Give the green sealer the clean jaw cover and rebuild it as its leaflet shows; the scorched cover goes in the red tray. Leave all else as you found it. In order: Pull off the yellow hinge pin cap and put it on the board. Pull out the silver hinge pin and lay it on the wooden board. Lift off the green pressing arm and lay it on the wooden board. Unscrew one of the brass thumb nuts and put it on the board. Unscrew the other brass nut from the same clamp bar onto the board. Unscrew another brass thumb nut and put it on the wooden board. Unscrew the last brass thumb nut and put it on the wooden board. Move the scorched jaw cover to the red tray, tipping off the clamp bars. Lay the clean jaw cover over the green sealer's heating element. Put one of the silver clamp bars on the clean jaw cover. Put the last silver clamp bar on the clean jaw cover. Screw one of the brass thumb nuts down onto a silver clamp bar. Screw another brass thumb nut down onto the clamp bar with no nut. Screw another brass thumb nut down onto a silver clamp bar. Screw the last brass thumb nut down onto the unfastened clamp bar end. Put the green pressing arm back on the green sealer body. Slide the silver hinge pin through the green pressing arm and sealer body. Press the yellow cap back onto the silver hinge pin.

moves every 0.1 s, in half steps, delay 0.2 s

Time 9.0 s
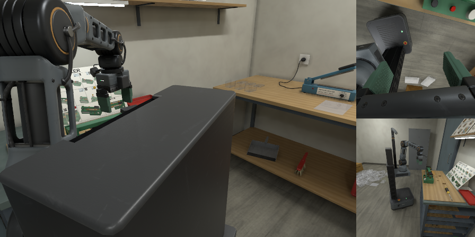C522 R449557424501600500546500589094e445497340

hold
B500500498
B500500494
B500500488
B500500481
B500500475
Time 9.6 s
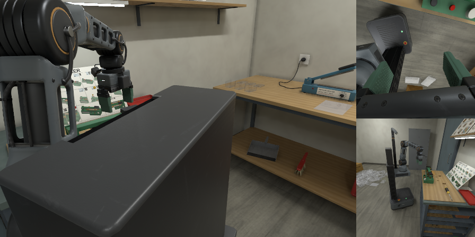C522 R450557424501600500547500588094e446497340

B500500469
R502500499 B500500464
B500500459
B500500454
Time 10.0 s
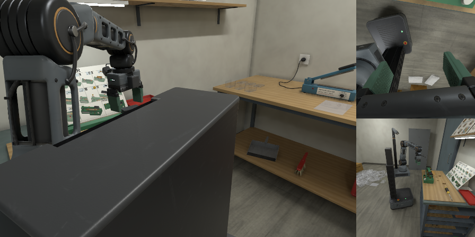C522 R459557424501600500554500584094e447497341

B500500449
B500500444
B500500440
B500500436
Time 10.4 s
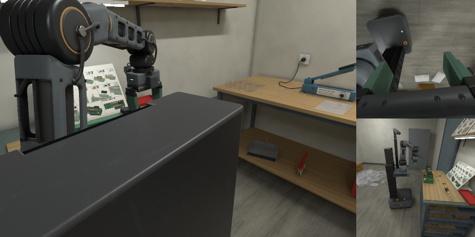C522 R475557423501600500566500575094e451497342

B500500433
B500500429
R502500499 B500500426
B500500423
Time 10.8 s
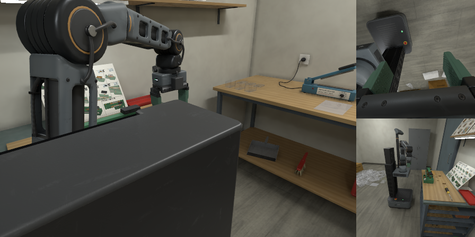C522 R496557417500600499580500561094e456497343

B500500421
B500500419
B500500417
B500500416
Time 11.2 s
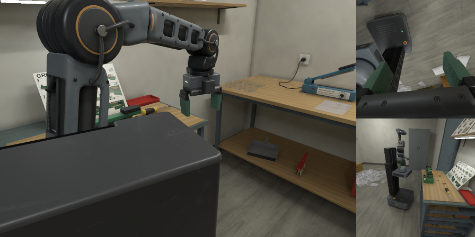C522 R519557405500600499592500540094e462497343

B500500416
B500500416
B500500416
B500500417
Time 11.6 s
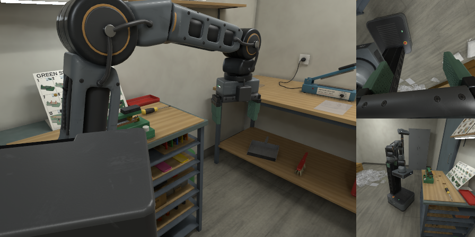C522 R539557387500600499599500515094e469497341

B500500418
B500500420
B500500422
B500500425
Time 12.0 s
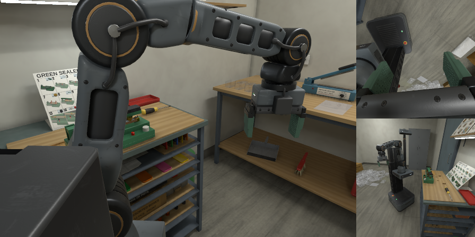C522 R553557367500600499600500493094e474497337

B500500428
B500500431
B500500435
B500500439
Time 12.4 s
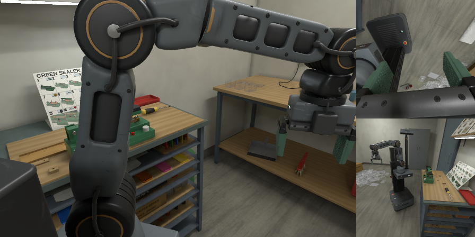C522 R563557341500600499594500467094e479497333

R501500502 B500500444
B500500448
B500500453
B500500458
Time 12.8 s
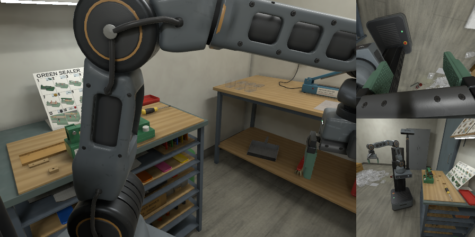C522 R565557321500600499587500450094e481497329

B500500463
B500500469
B500500475
B500500481
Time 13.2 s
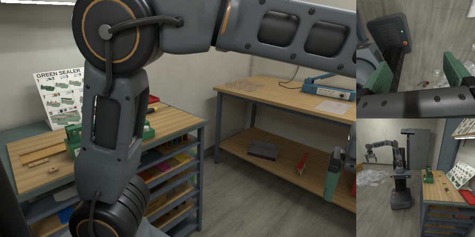C522 R565557308500600499580500440094e483497326

R501500502 B500500486
B500500492
B501500498
B506500500
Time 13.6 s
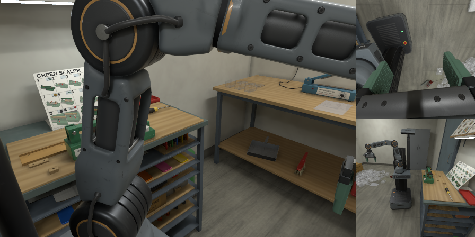C522 R564557302500600500576500436094e483497324

B514500501
B522500501
R501500502 B529500501
B536500501
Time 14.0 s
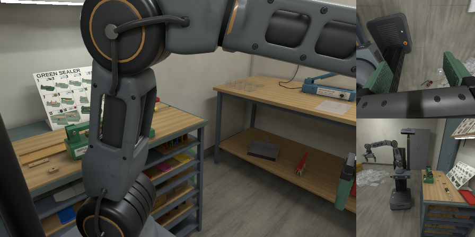C522 R567557305500600500576500435094e485497326

B543500501
B550500500
B555500500
B560500501
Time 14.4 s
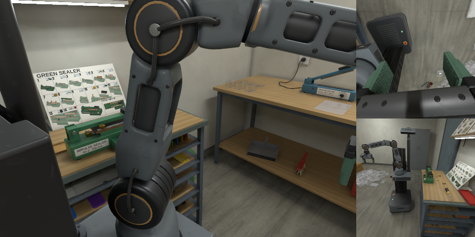C522 R578557318500600500576500436094e495497338

B563500501
B566500501
B568500501
B570500501
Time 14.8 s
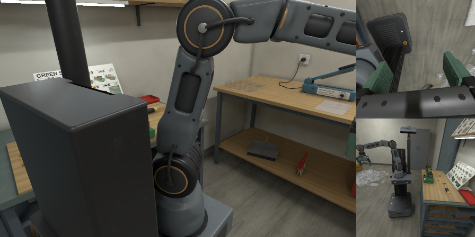C522 R596557339500600499577500436094e512497358

B570500500
B568500500
B566500501
B564500501
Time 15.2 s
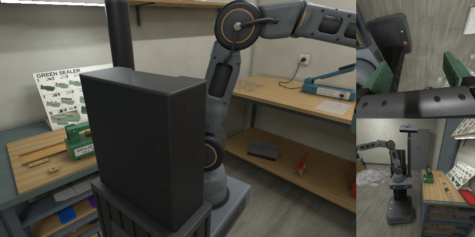C522 R616557363500600499577500436094e532497382

B560500501
B556500500
B550500500
B544500500
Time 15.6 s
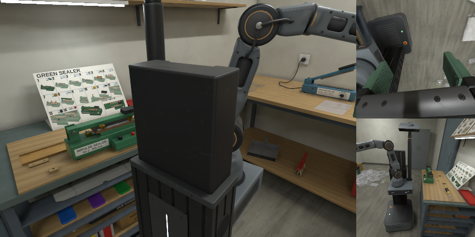C522 R634557385500600499577500436094e551497404

B538500501
B531500501
B523500500
B515500500
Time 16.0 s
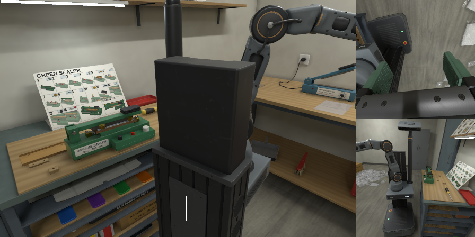C522 R646557399499600499577500436094e564497419

B507500500
B502500502
B500500508
B499500516
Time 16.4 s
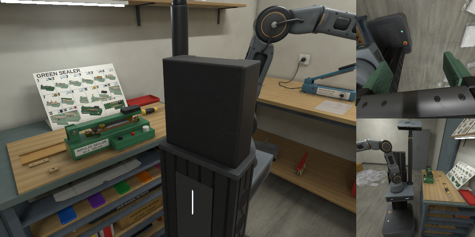C522 R650557404500600499577500436094e568497425

B499500524
B500500530
R501500502 B500500537
B500500543
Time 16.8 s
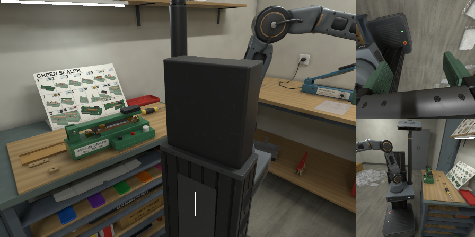C522 R650557409500600499580500440094e568497426

B500500549
R501500502 B500500555
B500500560
B500500565
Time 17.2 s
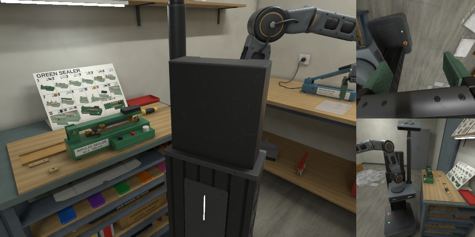C522 R650557424500600499588500452094e567497429

B500500569
B500500573
B500500576
B500500579
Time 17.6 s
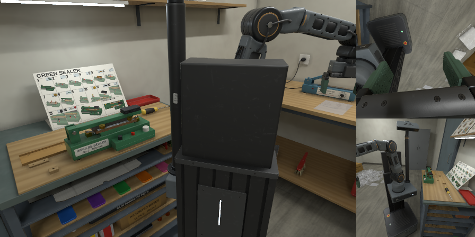C522 R647557446500600499596500471094e564497433

R498500501 B500500580
B500500582
B500500583
B500500583
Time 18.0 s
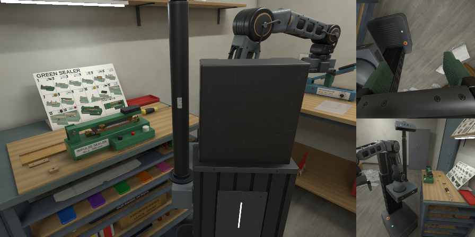C522 R636557470500600499600500495094e559497438

B500500581
B500500580
B500500578
B500500576
